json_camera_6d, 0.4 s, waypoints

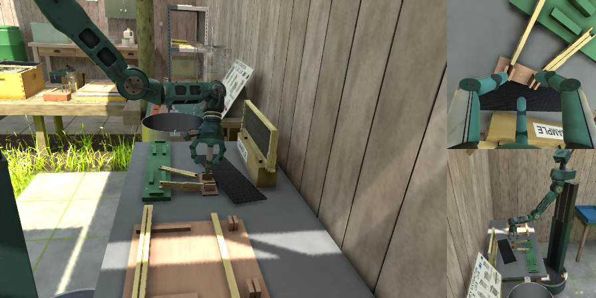R -58 50 1078, -14 87 48, -8 -49 87, 56, tips 0 -36 153, 31 18 153, -31 18 153. Base. Camera 554, 5 -92 -38
{"arm": {"position": [-0.058, 0.050, 1.078], "rotation": [-0.986, -0.084, -0.144, -0.084, -0.494, 0.865], "gripper": 0.056, "thumb": [0.000, -0.036, 0.153], "index": [0.031, 0.018, 0.153], "middle": [-0.031, 0.018, 0.153]}, "base": [0.000, 0.000, 0.000]}

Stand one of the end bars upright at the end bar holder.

{"arm": {"position": [-0.109, 0.044, 1.128], "rotation": [-0.850, 0.065, -0.522, -0.486, -0.477, 0.732], "gripper": 0.056, "thumb": [0.000, -0.036, 0.153], "index": [0.032, 0.018, 0.153], "middle": [-0.032, 0.018, 0.153]}, "base": [0.000, 0.000, 0.000]}
